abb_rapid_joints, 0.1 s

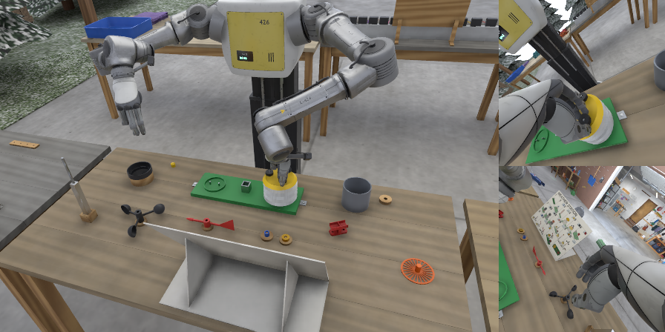R joints 51 62 -37 124 65 -77 35, 626 -217 320, -1 0 -100, 86 50 -1, 33, tips 15 26 134, 25 75 135, 7 75 135, -11 44 71. L joints 78 52 -90 98 123 -81 -114, 527 202 122, 0 -2 -100, 97 25 0, 18, tips 16 -33 134, 26 -67 135, 7 -66 134, -11 -46 60. Torso joints 791. Base. Camera 1404 446 847, -75 -30 -59, -33 94 -7
T_ROB_R: MoveAbsJ [50.9,62.0,-36.8,123.5,65.0,-76.9,34.9], vmax, fine, tool0;
T_ROB_R: g_MoveTo 32.8;
T_ROB_R: Set_thumb [14.5,26.0,134.4];
T_ROB_R: Set_index [25.3,75.1,135.3];
T_ROB_R: Set_middle [7.1,74.9,135.4];
T_ROB_R: Set_ring [-11.0,43.8,71.4];
T_ROB_L: MoveAbsJ [77.7,51.7,-89.9,97.9,123.4,-80.6,-114.0], vmax, fine, tool0;
T_ROB_L: g_MoveTo 17.5;
T_ROB_L: Set_thumb [15.6,-32.8,134.1];
T_ROB_L: Set_index [25.6,-67.1,134.8];
T_ROB_L: Set_middle [6.8,-66.0,133.7];
T_ROB_L: Set_ring [-11.1,-46.4,60.3];
Set_torso [791.1];
Set_base [0.0,0.0,0.0];

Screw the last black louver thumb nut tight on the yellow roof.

T_ROB_R: MoveAbsJ [51.2,62.1,-36.6,123.6,65.4,-77.1,35.0], vmax, fine, tool0;
T_ROB_R: g_MoveTo 32.7;
T_ROB_R: Set_thumb [14.9,26.1,134.4];
T_ROB_R: Set_index [25.3,75.0,135.3];
T_ROB_R: Set_ring [-11.0,43.8,71.5];
T_ROB_L: MoveAbsJ [81.5,46.7,-94.1,100.0,116.4,-89.8,-130.6], vmax, fine, tool0;
T_ROB_L: g_MoveTo 2.3;
T_ROB_L: Set_thumb [16.0,-49.1,129.6];
T_ROB_L: Set_index [24.6,-63.1,133.8];
T_ROB_L: Set_middle [6.4,-63.7,132.9];
T_ROB_L: Set_ring [-11.1,-46.1,60.0];
Set_torso [788.2];
